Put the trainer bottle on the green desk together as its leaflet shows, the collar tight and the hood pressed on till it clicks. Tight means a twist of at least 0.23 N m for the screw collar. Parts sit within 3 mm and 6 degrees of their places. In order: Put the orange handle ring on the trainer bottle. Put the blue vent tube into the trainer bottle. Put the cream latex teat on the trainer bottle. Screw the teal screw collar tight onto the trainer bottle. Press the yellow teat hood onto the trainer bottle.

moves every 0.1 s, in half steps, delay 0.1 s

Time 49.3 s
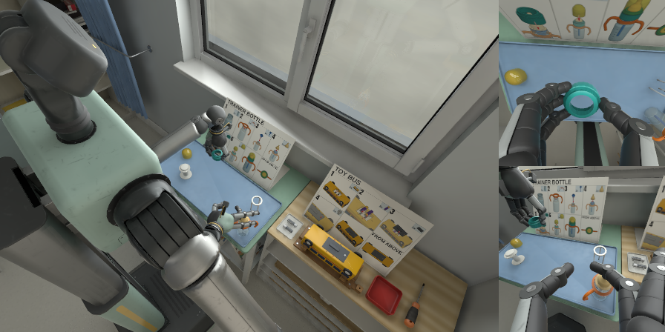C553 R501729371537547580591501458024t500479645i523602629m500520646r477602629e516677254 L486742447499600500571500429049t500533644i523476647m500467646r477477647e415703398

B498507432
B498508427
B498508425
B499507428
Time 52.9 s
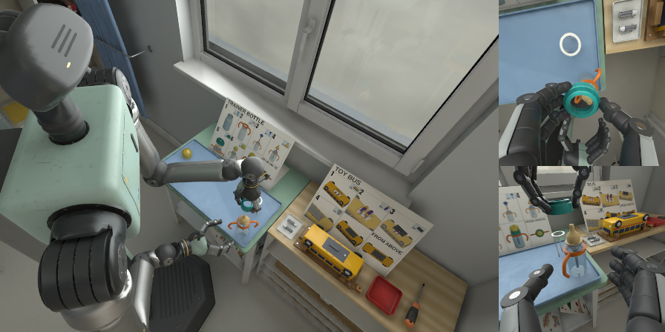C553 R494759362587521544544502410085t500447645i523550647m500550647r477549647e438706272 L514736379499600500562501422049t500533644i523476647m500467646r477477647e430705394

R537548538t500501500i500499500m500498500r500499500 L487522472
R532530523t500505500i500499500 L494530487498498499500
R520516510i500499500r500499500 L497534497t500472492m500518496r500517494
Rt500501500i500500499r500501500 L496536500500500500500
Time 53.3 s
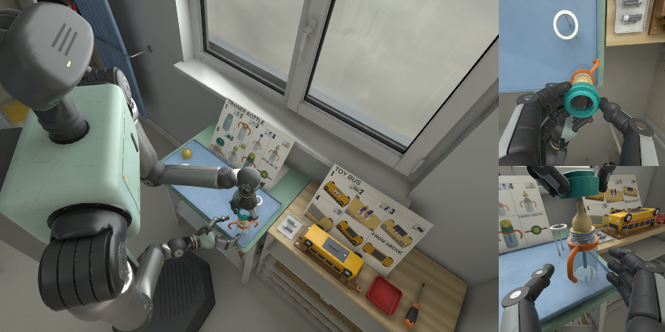C553 R501768369588521543543502410082t500449645i523548647m500548647r477547647e439706282 L513742375499600499565500424049t500533644i523476647m500467646r477477647e428705394

Rt500501500i500499500r500500499 L497532501
R498498499i500501500r500501500 L498528499
L498518499
L498508499
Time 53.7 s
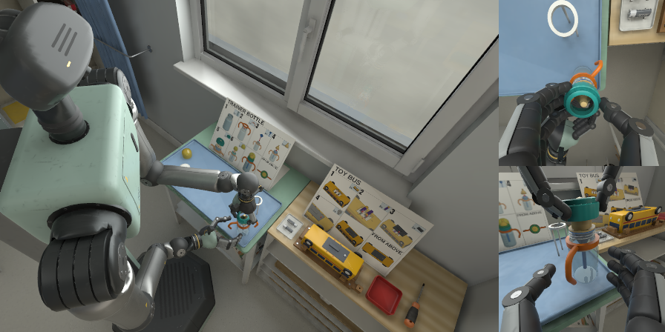C553 R502769369588521543544502410081t500450645i523548647m500548647r477547647e439706282 L512749374498600500565501424049t500534645i523476646m500468646r477478646e427706394

hold
hold
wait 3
L501498498
hold
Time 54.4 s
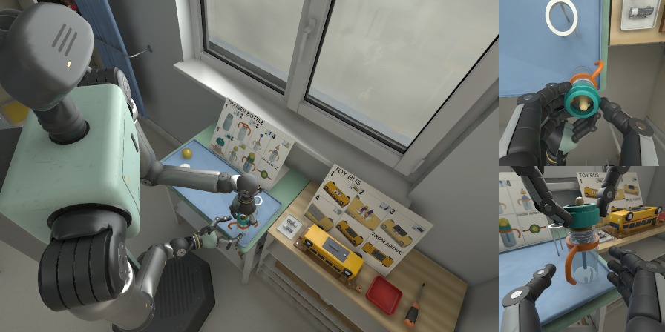C553 R502769369588521543544502410080t500450645i523548647m500548647r477548647e439706282 L512749374499600500565501424049t500534645i523476646m500468646r477478646e427706394

hold
hold
R506504502500502500500t500504500i500497500m500497500r500497500
R513510505t500505500i500495500m500496500r500495500
R520512510500504500500i500495500m500496500
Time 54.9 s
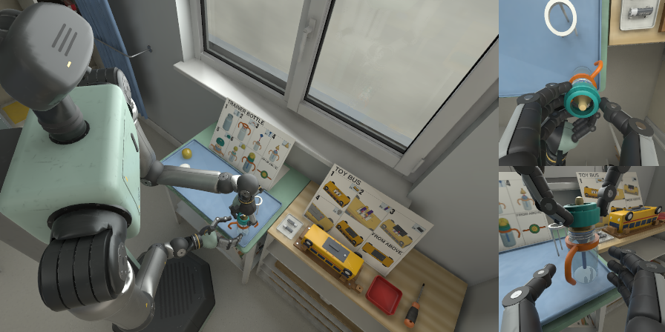C553 R503770369588521542543502410078t500451645i523547647m500546647r477547647e439706284 L513749374499600500565501424049t500534645i523476646m500468646r477478646e427706394

R524514509499506502500i500495500m500496500r500495500
R528512511499506502500t500502500i500496500m500496500r500496500
R526508510t500502500
R520504510t500503500
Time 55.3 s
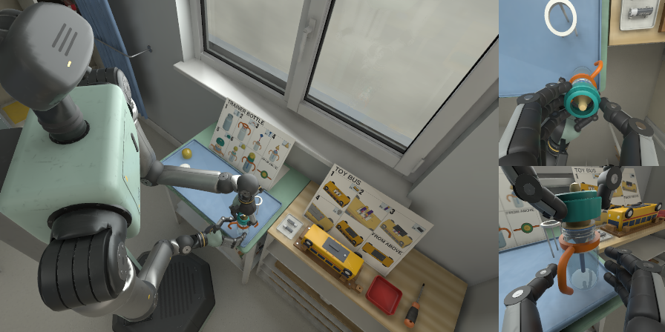C553 R509773372589522539540502408070t500454645i523541647m500542647r477541647e441706291 L513749374499600500565501424049t500534645i523476646m500468646r477478646e427706394

R512502507t500501500
R506500502t500504500i500497500m500497500r500497500
Rt500502500i500499500m500499500r500499500
Rt500503500i500498500m500499500r500499500
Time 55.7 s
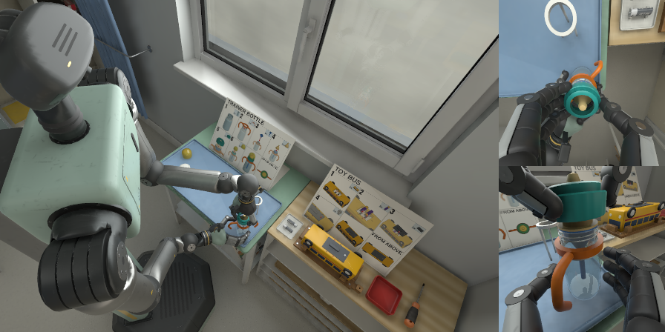C553 R511774373589522539540502408065t500457645i523540647m500540647r477539647e442706292 L513749374499600500565501424049t500534645i523476646m500468646r477478646e427706394

Rt500501500i500501500m500501500r500501500
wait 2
Rt500503500i500496500m500496500r500496500
Rt500505500i500495500m500495500r500495500
Ri500495500m500495500r500495500
Rt500505500i500495500m500495500r500495500
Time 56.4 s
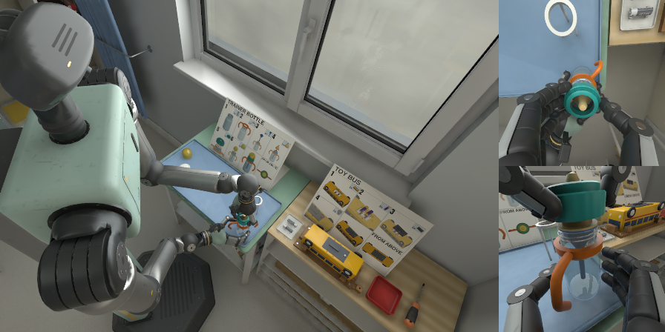C553 R511774373589522539540502408058t500461645i523536647m500537647r477536647e442706292 L513749374499600500565501424049t500534645i523476646m500468646r477478646e427706394

Rt500505500i500495500m500494500r500495500
Rt500500499i500495500m500499500r500499500
Rt500511498i500496499m500495499r500495499
Rt500523494i500491498m500490498r500490498
Rt500532490i500486497m500485497r500485497
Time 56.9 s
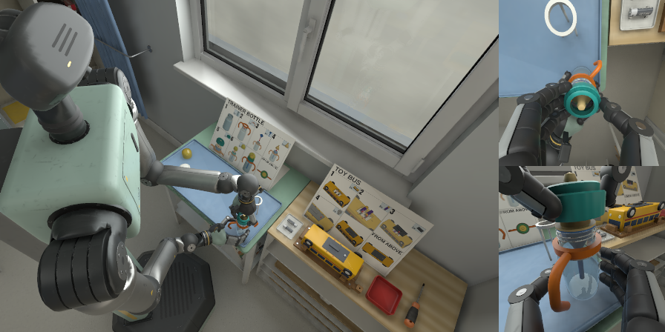C553 R511774373589522539540502408053t500463645i523533647m500534647r477533647e442706292 L513749374499600500565501424049t500534645i523476646m500468646r477478646e427706394

Ri500485497
Ri500484496m500483496r500483496
hold
hold
hold
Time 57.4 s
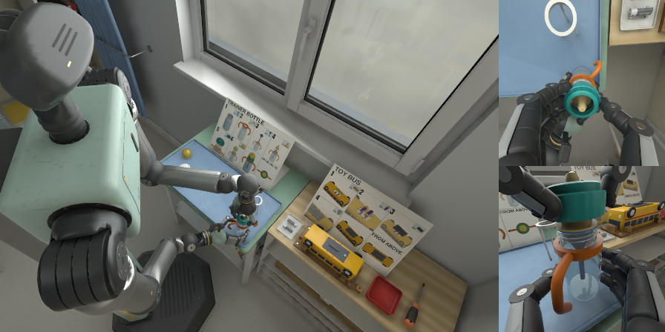C553 R511774373589522539540502408051t500465644i523533646m500534647r477533647e442706292 L513749374499600500565501424049t500534645i523476646m500468646r477478646e427706394

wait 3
L498500499503500499500
L498504499
L498506499503500499500
L498506499503500499500
L500506500
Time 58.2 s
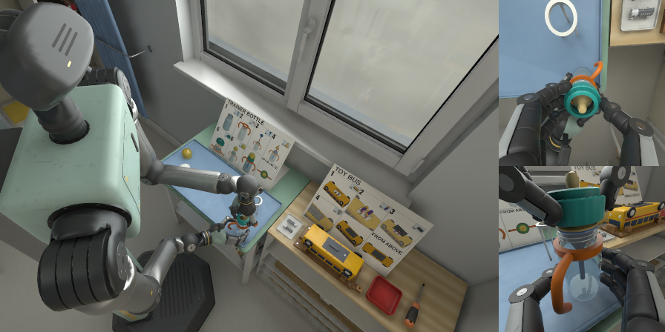C553 R511774373589522539540502408051t500465644i523533646m500534647r477533647e442706292 L512750374499600501565502424049t500534645i523476646m500468646r477478646e427706396

L500506500
L498506499
L498506499
L496506500
